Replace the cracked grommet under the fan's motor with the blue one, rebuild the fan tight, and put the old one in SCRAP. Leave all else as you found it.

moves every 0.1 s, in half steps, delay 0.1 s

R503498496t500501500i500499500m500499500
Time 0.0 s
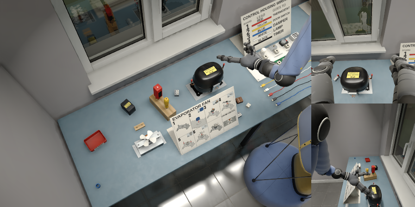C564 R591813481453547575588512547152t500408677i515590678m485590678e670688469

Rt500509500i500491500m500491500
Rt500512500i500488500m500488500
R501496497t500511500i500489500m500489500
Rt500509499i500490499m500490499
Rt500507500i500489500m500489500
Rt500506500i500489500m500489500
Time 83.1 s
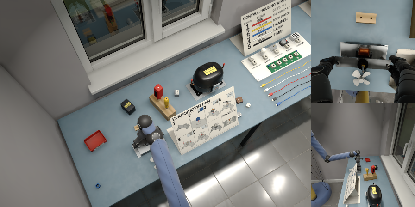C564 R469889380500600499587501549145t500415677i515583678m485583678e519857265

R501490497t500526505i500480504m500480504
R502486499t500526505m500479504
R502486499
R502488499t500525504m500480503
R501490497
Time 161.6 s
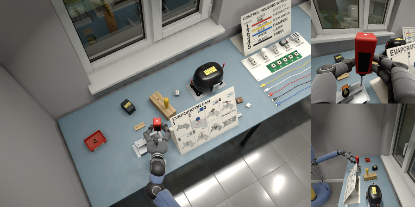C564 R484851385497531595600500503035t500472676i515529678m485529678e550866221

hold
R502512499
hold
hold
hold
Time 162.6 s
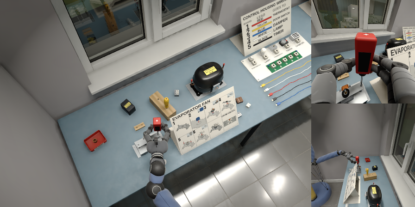C564 R484852385497531595600500503035t500472676i515529678m485529678e550866221

hold
hold
hold
hold
hold
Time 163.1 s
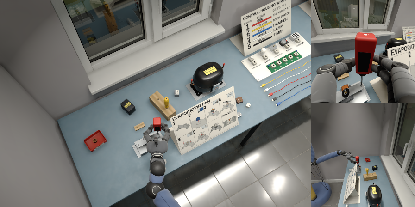C564 R484852385497531595600500503035t500472676i515529678m485529678e550866221

hold
hold
hold
hold
hold
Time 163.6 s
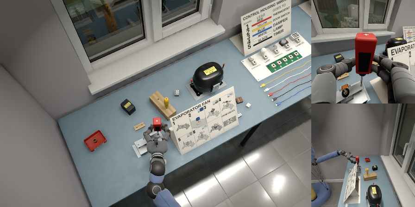C564 R484852385497531595600500504035t500472676i515529678m485530678e551866221

hold
hold
hold
hold
Rt500527489i500473490m500473490
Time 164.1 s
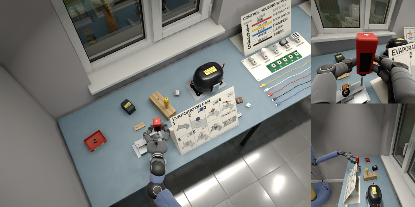C564 R484852385495531595600500505035t500473675i515531679m485531679e552866221

hold
hold
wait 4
R504488498
R501472497e484502512
R497458493500500500500e490500511
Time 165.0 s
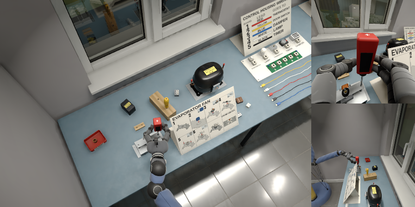C564 R484852385495532595600500505035t500473675i515531679m485531679e552867222

R489448483503494501500e501500506
R477444462504484503500
R469476444500474500500t500528488i500474491m500475491
R460490446500468500500
R457498456500466500500
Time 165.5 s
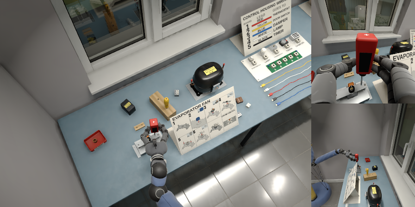C564 R479844378485531594599500516035t500472675i515530678m485530678e558866220

R451506473500464500500
R447512481500462500500
R445514487500462500500e602478568
R450514489500464500500e591476574
R470510492500476500500e561482553
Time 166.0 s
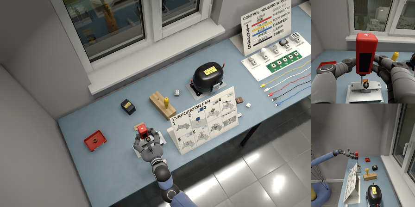C564 R464846371458532585589499545035t500473675i515530678m485530678e579863227

R490504494
hold
hold
hold
hold
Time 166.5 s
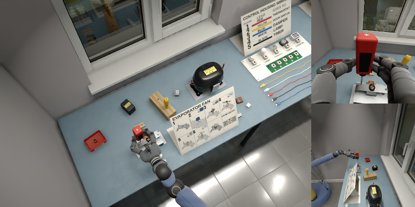C564 R460847370449532580584499554035t500473675i515530678m485530678e587861233

hold
R504498498
hold
hold
hold
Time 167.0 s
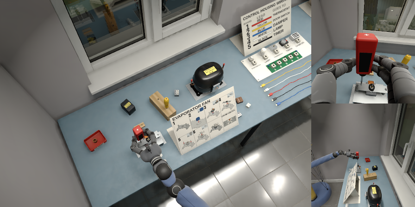C564 R460848370449532580584499554035t500473675i515530678m485530678e587861233

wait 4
R501494497
hold
R501494497
hold
hold
R495498494
R487500491
R481502489501500502500
R484502490
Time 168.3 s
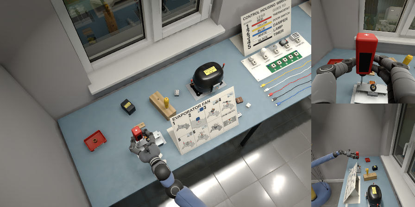C564 R458848369449532580584499554035t500473675i515530678m485530678e584862232

R491500491
R497496495
R501494497
hold
hold
hold
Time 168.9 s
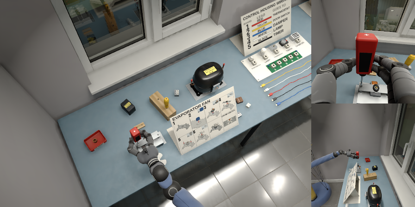C564 R456849368449531580584499554035t500473675i515530678m485530678e583862232

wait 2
R504498498
R504502498
R504506498
R504510498t500529487m500476492
R503512496
R503512496
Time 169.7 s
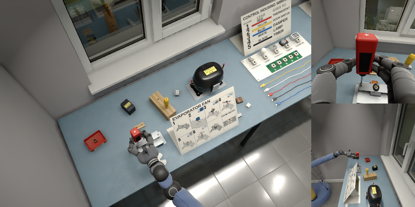C564 R456851369449531580584499554035t500473675i515530678m485530678e584862231

hold
R502506499
R502506499
hold
hold
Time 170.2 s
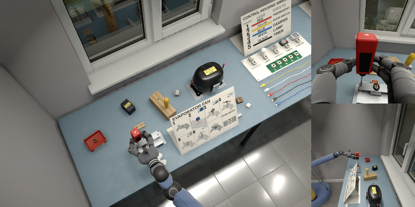C564 R457852369448530580584500554035t500473675i515530678m485530678e584862231

hold
hold
hold
hold
hold
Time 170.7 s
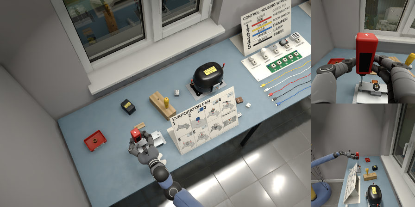C564 R457852369448531580584500554035t500473675i515530678m485530678e584862231

hold
hold
hold
hold
hold
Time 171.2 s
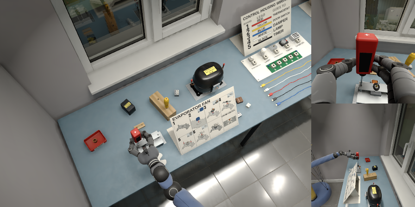C564 R457852369448531580584500554035t500473675i515530678m485530678e584862231

R501506497
hold
hold
hold
hold
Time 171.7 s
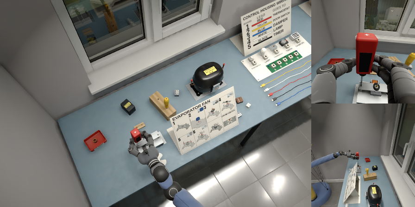C564 R456852368448531580584500554035t500473675i515530678m485530678e584862230

hold
hold
hold
hold
hold
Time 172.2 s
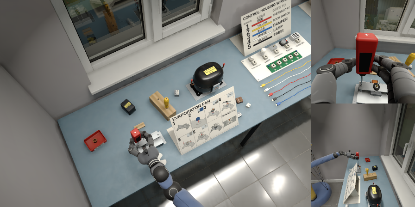C564 R456852369448531580584500554035t500473675i515530678m485530678e584862230

R502506499
hold
hold
hold
hold
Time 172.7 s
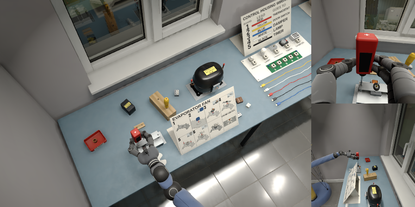C564 R456852369448531580584500554035t500473675i515530678m485530678e584862231

hold
hold
hold
hold
hold
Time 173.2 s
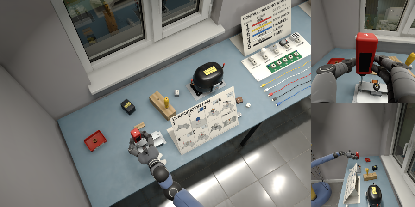C564 R456852369448531580584500554035t500473675i515530678m485530678e584862231

R501506497
hold
hold
hold
hold
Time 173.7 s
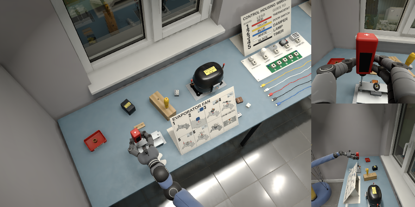C564 R456852368448531580584499554035t500473675i515530678m485531678e584862231

hold
hold
hold
hold
hold
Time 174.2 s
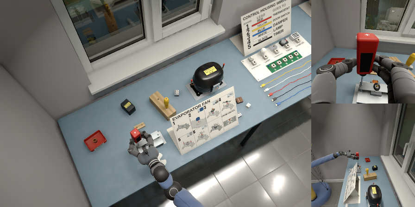C564 R456852368447531579583499555035t500474674i515531679m485532679e585862231

Rt500527489m500472491
hold
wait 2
R504506500
hold
hold
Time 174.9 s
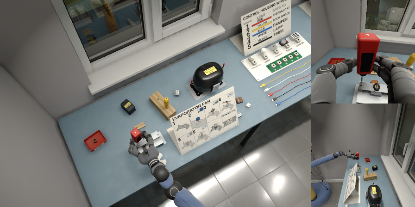C564 R456852368447530579583499556035t500474674i515532679m485532679e585862231

R504484498
R503462501e486504511
R502448513500508500500e468508516
R501436526503516501500t500526490e441512515
R500434551506528504500e396516515
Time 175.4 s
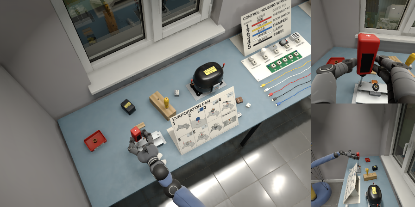C564 R456849371449532580584499554035t500474674i515532679m485532679e584862233

R503480570500536500500e364518517
R503500589500540500500e350516526
R509506596499542498500e354508537
R521506599501542497500t500529488i500475491m500475491e365498547
R533502600502542499500e376490556
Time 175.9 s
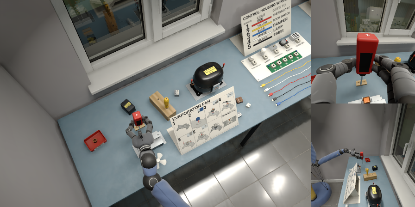C564 R458844393476531592597499525035t500473675i515531679m485531679e554866239

R543500599500542500500e384484563
R543500599500542500500e386476573
R542502600500542500500e390466580
R541504598499542498500e391458586
R536504589499542498500e392452585
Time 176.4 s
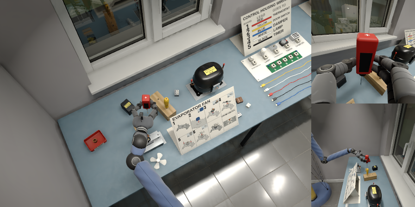C564 R470846422513530594599499486035t500473675i515531678m485530679e522859259

R531506578500542500500e394448584
R524506564500540500500
R520504555498540501500
R518504551498540501500
R518506551500540500500
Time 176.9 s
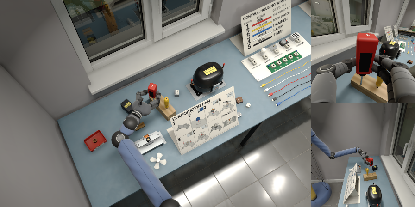C564 R477849440545530584588500452035t500473675i515530678m485530679e497845278

R517508549499540498500
R516506548498538501500
R512500530498524501500
hold
hold
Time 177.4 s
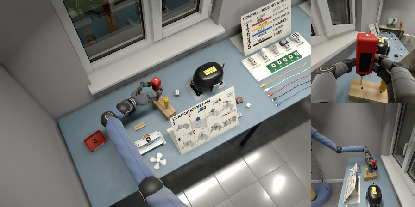C564 R481852450565530570573499432035t500473675i515530678m485530679e481826295

hold
hold
hold
hold
R502496499
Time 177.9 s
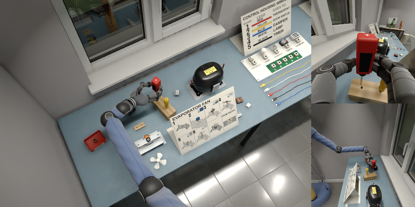C564 R481851449565530570574499432035t500473675i515530678m485530679e481826295

R504496498
hold
hold
hold
hold
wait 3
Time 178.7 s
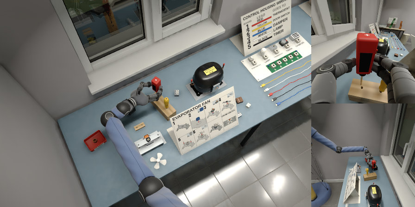C564 R481852450565530570574499432035t500473675i515530678m485530679e481826295

hold
R505492496t500530487i500476492m500476492
R504490494
hold
R501494497
hold
R504496498
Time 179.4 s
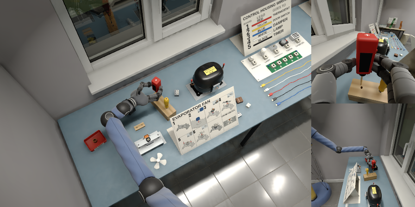C564 R481851449565530570574499432035t500473675i515531678m485530679e481826295

R506508495
R507522492498502501500e481486502
R505532493e479482502
R502536495
R503548496
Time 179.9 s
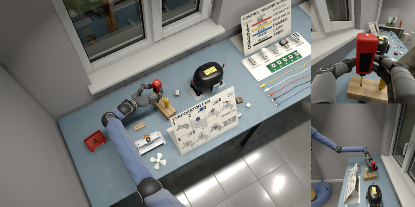C564 R482858449565531569573499432035t500473675i515531678m485530679e479825294

R503558496
R502574495t500528489i500474491m500474491
R502558499
R501526497
hold
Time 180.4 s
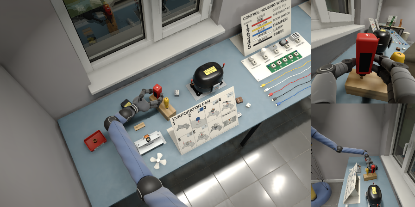C564 R482873449566531569573498432035t500472675i515530678m485530678e479824296

R504492494498498501500
hold
hold
Rt500522492i500481494m500481494
Rt500508498i500493499m500493499
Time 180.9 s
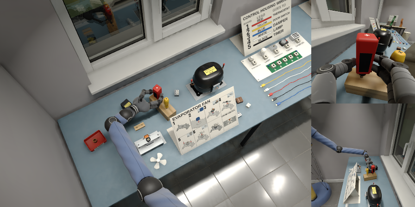C564 R482873449565531569574498432035t500472675i515530678m485530679e479825295

Rt500499500i500501500m500501500
R503494496t500498500i500502500m500502500
Rt500497500i500503500m500503500
Rt500497500i500504500m500504500
Rt500492500i500506499m500506499
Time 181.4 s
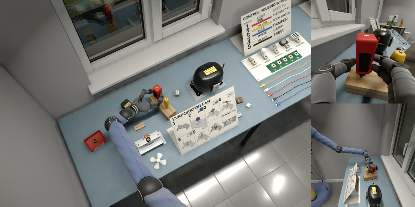C564 R482872449565531569573498432042t500468676i515534679m485534679e479825295

Ri500504499m500504499
hold
Rt500498501
hold
Re504486522
Re511488528
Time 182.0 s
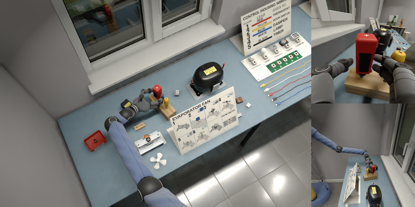C564 R482873449565532569573498432054t500461677i515537678m485537678e480825296

Re515490531
R498496492
R484492477500496500500
R468486462500492500500
R463486451502490499500
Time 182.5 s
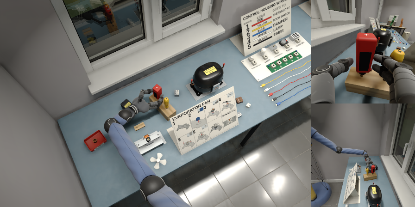C564 R479872446563532570575498434053t500461677i515537678m485537678e482829292

R467486454499488498500
R477490453496478495500
R487488455492470493500
R494490452491466491500
R494486452491464491500
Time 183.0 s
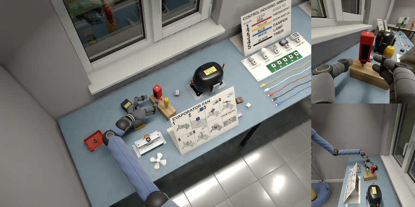C564 R472870435550533580586493449053t500461677i515537678m485537678e493844275

R494488450491464491500e587558447
R494488447491464491500e601552460
R496490442491464491500e602546458
R498490432489464492500e599542448
R501488424490462494500e597538444
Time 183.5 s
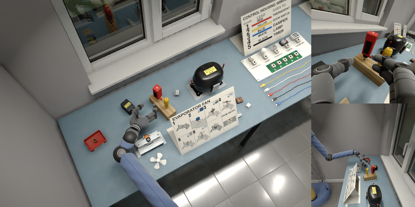C564 R468868421526538589596482480053t500461677i515537678m485537678e518858260

R505490422492464493500e600532445
R505490422492464493500e600526449
R505492422490464494500e602520453
R508494420490462494500
R515494417490462494500
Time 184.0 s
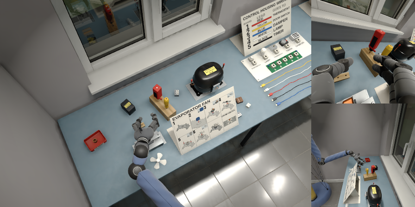C564 R468866400500546589596475513053t500461677i515537678m485537678e544865246

R526498407490464494500e622504445
R534502399490464494500e633498440
R537504398490462494500e639490437
R538508404490464494500e641482447
R534520419493472495500e635474466
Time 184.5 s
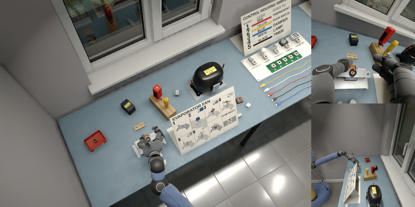C564 R473867378478553582586471542053t500461677i515537678m485537678e570865233

R530532434495478498500e627466487
R529544441495480498500e623462498
R530554443495482498500e620458504
R533562444495482498500e607456501
R532566442495484498500e602452504
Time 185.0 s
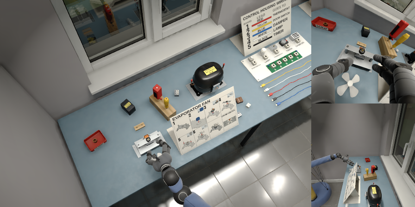C564 R481876360465559573574470560053t500461677i515537678m485537678e602856228

R534568441495484498500e592454502
R525550459496488500500
R511524481
hold
R497500499500498500500
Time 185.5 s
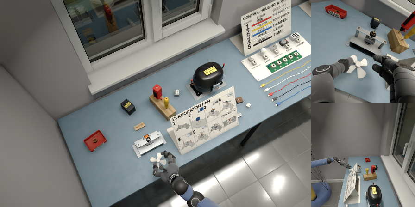C564 R487890348458561567567472568053t500461677i515537678m485537678e619848226

hold
hold
hold
hold
hold
hold
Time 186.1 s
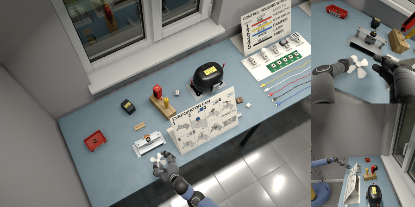C564 R487890348457561566567472569053t500461677i515537678m485537678e620848226

hold
R497498499
R496500500
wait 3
R495508503t500508500i500493500m500493500
R490520507t500512500i500488500m500488500
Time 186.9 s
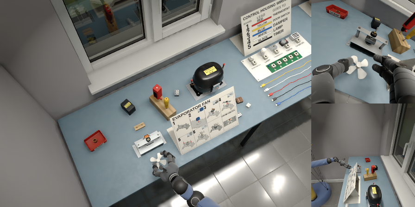C564 R486891349457561566567472569051t500462677i515537678m485537678e619848227

R486526509t500512500m500488500
R486526509t500503499i500499500m500498500
R487526506t500508498i500495499m500494499
R491524504t500502500i500499500m500499500
R496524502499500498500t500509498i500493499m500493499
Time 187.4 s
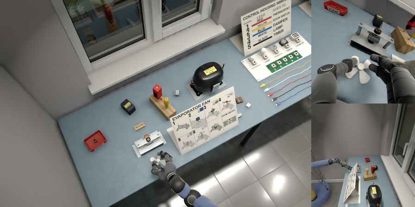C564 R483898351457561566567472569027t500476676i515526677m485525678e614851228

R497524499t500499501i500499501m500499501
R499526498t500503499i500497499m500497499e497502508
R501524497t500496502i500500501m500501501
R501514497t500497501m500501500
hold
